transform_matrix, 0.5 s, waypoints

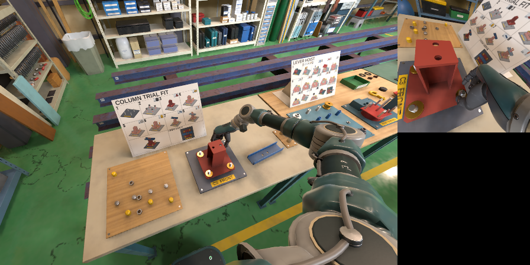R 518 -282 921, -27 21 -94, 61 79 0, 19, tips 15 22 124, 15 70 125, 6 43 74, -10 40 66, -22 39 60. Base. Head -20 49. Camera 126 -33 1557, 61 -22 -76, -34 -94 0
matrix: -0.746 0.609 -0.269 0.518 0.573 0.793 0.207 -0.282 0.339 0.001 -0.941 0.921; gripper: 0.019; thumb: 0.015 0.022 0.124; index: 0.015 0.070 0.125; middle: 0.006 0.043 0.074; ring: -0.010 0.040 0.066; little: -0.022 0.039 0.060
base: 0.000 0.000 0.000
head: -0.349 0.859

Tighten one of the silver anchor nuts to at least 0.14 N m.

matrix: -0.927 0.170 -0.335 0.518 0.159 0.985 0.061 -0.292 0.341 0.004 -0.940 0.920; gripper: 0.018; thumb: 0.015 0.023 0.124; little: -0.021 0.039 0.059
